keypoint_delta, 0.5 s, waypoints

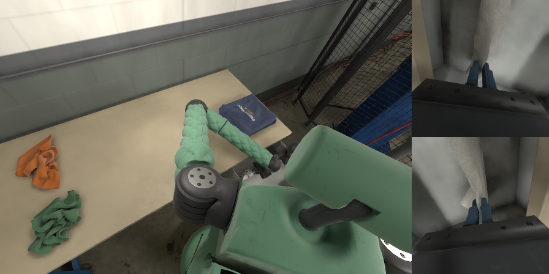R 570 1086 601, -14 96 22, -52 -26 81, 7. L 411 1087 499, -14 97 22, 52 26 -81, 10. Base. Camera 1828, 7 82 57, 100 -9 0

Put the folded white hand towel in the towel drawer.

R546563430472487542479481532 L545563430473487544479479533 B500500500
